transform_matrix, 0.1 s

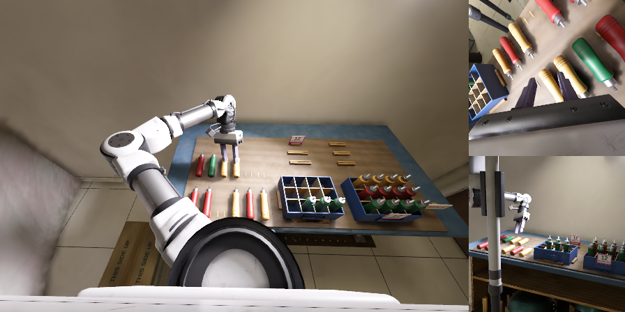R 654 26 895, -53 -9 -84, 39 86 -34, 43. Base. Camera 245 1 1451, 61 1 -79, 2 -100 0
matrix: -0.751 0.393 -0.531 0.654 0.510 0.855 -0.089 0.026 0.420 -0.338 -0.843 0.895; gripper: 0.043
base: 0.000 0.000 0.000

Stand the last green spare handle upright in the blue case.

matrix: -0.788 0.160 -0.594 0.682 0.216 0.976 -0.023 0.073 0.576 -0.147 -0.804 0.883
